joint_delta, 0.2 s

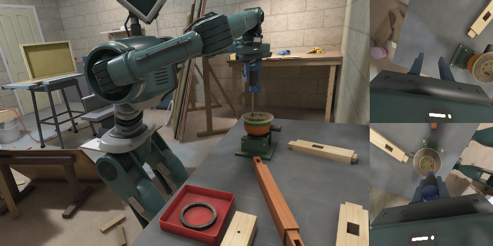R joints 105 0 -87 76 -76 96 -37, 430 80 1047, 0 0 -100, -90 -43 0, 28. L joints 88 69 -84 119 77 -83 -130, 451 293 958, 31 0 -95, -2 -100 -1, 38. Torso joints 360. Base. Camera 468 -843 1227, -31 89 -34, 95 29 -10

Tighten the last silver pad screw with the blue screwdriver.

R513501481502516485789473 B500500500
